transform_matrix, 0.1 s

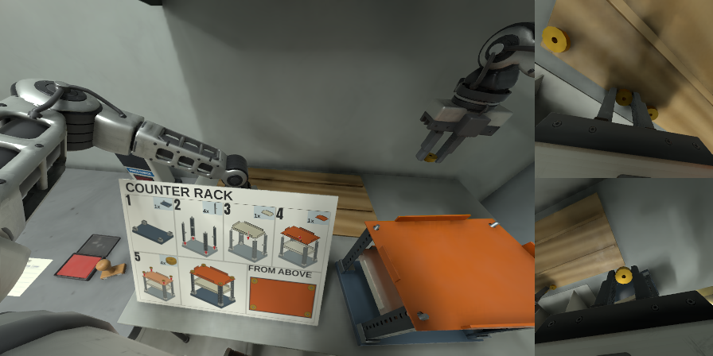R 541 -278 254, 0 0 -100, 1 -100 0, 27. L 408 167 21, 0 0 -100, 54 -84 0, 27. Base. Camera 120 19 508, 70 17 -69, 23 -97 0
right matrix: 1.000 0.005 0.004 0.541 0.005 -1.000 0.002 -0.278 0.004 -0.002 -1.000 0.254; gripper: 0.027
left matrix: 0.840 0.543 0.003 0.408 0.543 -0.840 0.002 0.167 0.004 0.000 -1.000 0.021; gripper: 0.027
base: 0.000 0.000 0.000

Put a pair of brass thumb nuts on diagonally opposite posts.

right matrix: 1.000 0.004 0.005 0.541 0.004 -1.000 0.001 -0.277 0.005 -0.001 -1.000 0.255; gripper: 0.021
left matrix: 0.840 0.543 0.004 0.408 0.543 -0.840 0.001 0.167 0.004 0.001 -1.000 0.024; gripper: 0.021
